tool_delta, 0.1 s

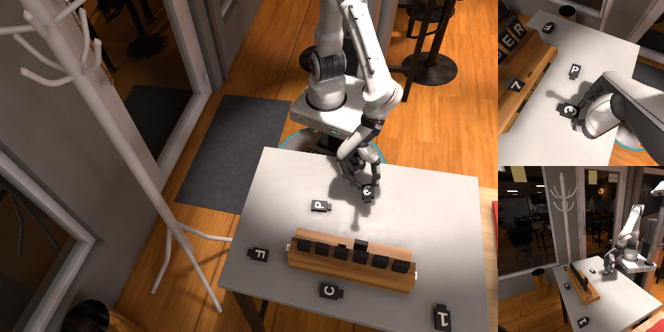R 240 982 644, 35 81 -47, -86 48 19, 16, tips 22 40 176, 22 92 177, 9 64 89, -15 61 79, -31 59 72. Base. Camera 1900, -11 79 60, 99 13 0

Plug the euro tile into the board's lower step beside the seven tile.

R523505496516509534485t502524493i503477493m500499500r500500500l501500500 B500500500
